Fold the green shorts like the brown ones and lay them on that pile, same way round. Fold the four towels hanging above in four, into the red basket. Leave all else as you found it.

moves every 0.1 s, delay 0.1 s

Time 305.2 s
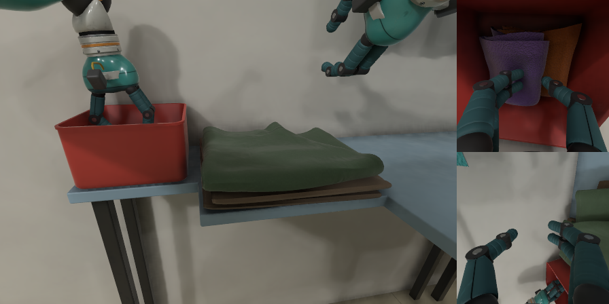C523 R543495350485535593506594466049t500466646i512533647m488533647e625468280 L448532351506599509402508484029t500523646i512478646m488477646e406476283 E492523

L501486499503500502500
L502485499503500503500
L503484498503500503500
L504484498504500503500
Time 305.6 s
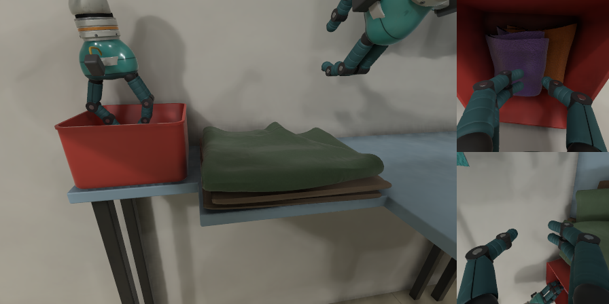C523 R543495350485535593506594466049t500466646i512533647m488533647e625468280 L448526351503599513402505483028t500523646i512478646m488478646e405472283 E492523

L503485497504500503500
L503485497504500503500
L504484497504500502500
L504485496504500501500
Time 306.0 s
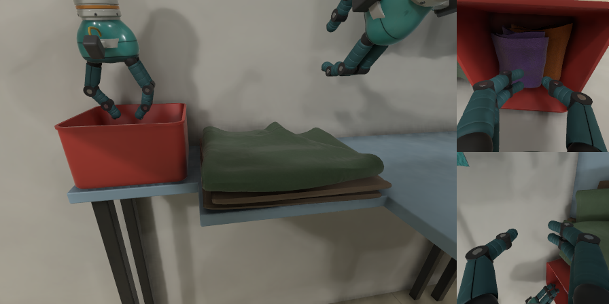C523 R543495350485535593506594466049t500466646i512533647m488533647e625468280 L449520350499598518401502484028t500523646i512478646m488478646e404470283 E492523

L504487495504500501500
L503488495504500502500
L503489496504500501500
L503491497503500501500
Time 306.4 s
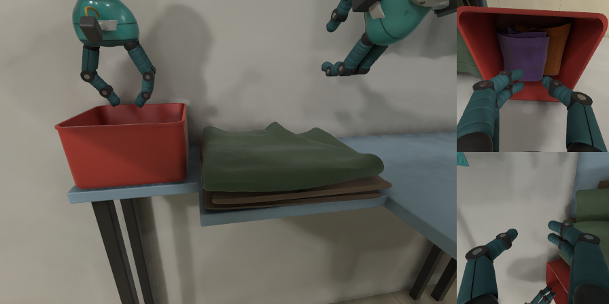C523 R543495350485535593506594466049t500466646i512533647m488533647e625468280 L451513348496597525401500484028t500523646i512478646m488478646e402467281 E492523

L503493497502500501500
L502496498
hold
hold
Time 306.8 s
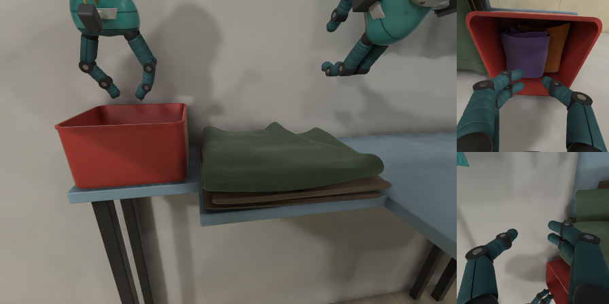C523 R543495350485535593506594466049t500466646i512533647m488533647e625468280 L452511347495596528401500484028t500523646i512478646m488478646e402466281 E492523

L500499499501502502500t500505500i500496500m500496500
L501498498502504504500t500511500i500489500m500489500
L501498498503505506500
L501498498503506506500e501493500
